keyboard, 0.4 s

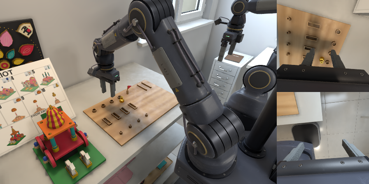R 444 338 829, 0 100 0, 71 0 71, 110. L -129 475 683, 0 100 0, -82 0 58, 46. Base. Camera 600, 1 57 82, 100 -3 0

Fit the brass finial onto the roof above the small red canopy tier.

L> d41 f45 w63 q16
